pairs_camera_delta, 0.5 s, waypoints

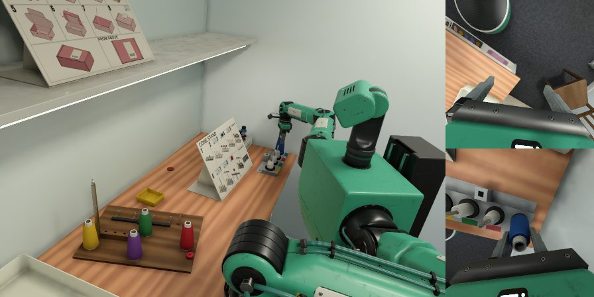R 356 -50 1953, -9 90 43, -7 -44 90, 43. L 25 320 484, -8 90 43, 6 44 -90, 110. Base. Camera 881, 8 -90 -43

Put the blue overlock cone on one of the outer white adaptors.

R: position x=+0 y=+0 z=+0 rotation rx=+0.0 ry=+0.0 rz=+0.0 grip=+13 | L: position x=+0 y=+0 z=+0 rotation rx=+0.1 ry=+0.0 rz=+0.0 | base forward=+0 left=+0 turn_left=+0.0
